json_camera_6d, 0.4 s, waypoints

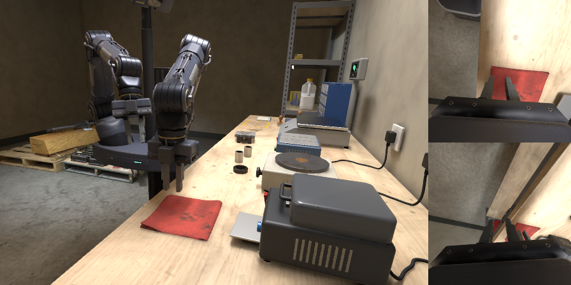R -237 -8 739, 13 99 -4, 97 -12 20, 25. L -106 111 623, -3 96 27, 97 9 -22, 24. Camera 321, 3 -96 -27
{"right": {"position": [-0.237, -0.008, 0.739], "rotation": [-0.198, 0.063, 0.978, 0.972, -0.117, 0.204], "gripper": 0.025}, "left": {"position": [-0.106, 0.111, 0.623], "rotation": [0.236, -0.254, 0.938, 0.971, 0.095, -0.218], "gripper": 0.024}}

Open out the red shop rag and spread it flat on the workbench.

{"right": {"position": [-0.237, -0.008, 0.739], "rotation": [-0.198, 0.063, 0.978, 0.972, -0.117, 0.205], "gripper": 0.025}, "left": {"position": [-0.106, 0.140, 0.635], "rotation": [0.242, -0.254, 0.936, 0.970, 0.097, -0.224], "gripper": 0.024}}
